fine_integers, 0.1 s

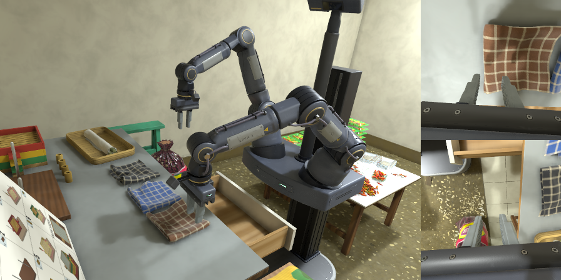R 411 -319 952, 0 0 -100, 100 1 0, 28. L 625 93 845, -1 -7 -100, -2 -100 7, 36. Base. Camera 1045 675 1390, -57 -72 -39, -80 59 7
41060,-31882,95175,-22094,-22296,23,2789,62460,9290,84538,30738,-248,-95,3577,0,0,0

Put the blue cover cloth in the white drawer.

41025,-31892,95186,-22085,-22287,36,2789,62983,9313,84222,30698,7,43,3577,-19,-22,-4
